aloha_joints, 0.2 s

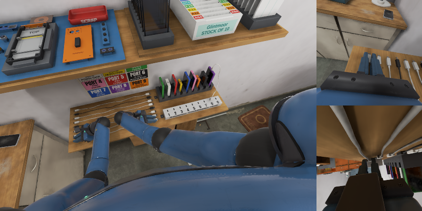R joints -37 30 39 -43 -105 -51, 478 -99 23, 0 -83 -56, 100 1 0, 15. L joints -4 9 68 -60 -87 -78, 477 381 23, 0 86 -50, 100 0 -1, 11. Torso joints 818. Base. Camera 97 -18 839, 50 -14 -86, -27 -96 0
[-0.071, 0.164, 1.186, -1.043, -1.522, -1.353, 0.12, -0.651, 0.528, 0.674, -0.755, -1.836, -0.887, 0.16, 0.818, 0.000, 0.000, 0.000]

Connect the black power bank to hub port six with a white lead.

[-0.089, 0.137, 1.311, -1.007, -1.580, -1.424, 0.00, -0.657, 0.421, 0.938, -0.787, -1.913, -0.959, 0.00, 0.819, 0.000, 0.000, 0.000]
